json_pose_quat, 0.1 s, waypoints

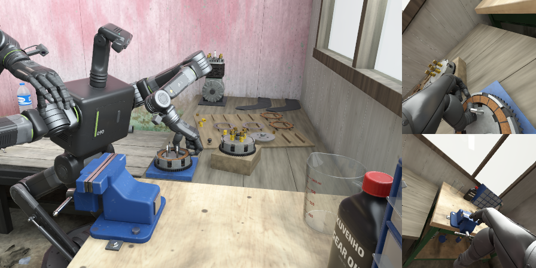R 330 -377 303, 34 0 -94, 94 1 34, 96, tips 15 -12 123, 21 106 124, 4 106 125, -13 107 122, -28 104 102. L 485 21 56, -1 6 -100, -92 -40 -2, 7, tips 18 -31 107, 18 -61 107, 7 -44 67, -10 -42 60, -22 -40 54. Base. Camera 1056 -906 541, -46 82 -34, 87 50 2
{"right": {"position": [0.330, -0.377, 0.303], "rotation": [0.124, 0.694, 0.698, 0.124], "gripper": 0.096, "thumb": [0.015, -0.012, 0.123], "index": [0.021, 0.106, 0.124], "middle": [0.004, 0.106, 0.125], "ring": [-0.013, 0.107, 0.122], "little": [-0.028, 0.104, 0.102]}, "left": {"position": [0.485, 0.021, 0.056], "rotation": [0.024, -0.836, 0.547, 0.020], "gripper": 0.007, "thumb": [0.018, -0.031, 0.107], "index": [0.018, -0.061, 0.107], "middle": [0.007, -0.044, 0.067], "ring": [-0.010, -0.042, 0.060], "little": [-0.022, -0.040, 0.054]}, "base": [0.000, 0.000, 0.000]}

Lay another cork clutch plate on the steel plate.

{"right": {"rotation": [0.121, 0.697, 0.696, 0.122]}, "left": {"position": [0.485, 0.021, 0.054], "rotation": [0.023, -0.835, 0.550, 0.017], "gripper": 0.000, "thumb": [0.018, -0.033, 0.105], "index": [0.019, -0.056, 0.105], "middle": [0.007, -0.045, 0.066], "little": [-0.021, -0.041, 0.053]}, "base": [0.000, 0.000, 0.001]}
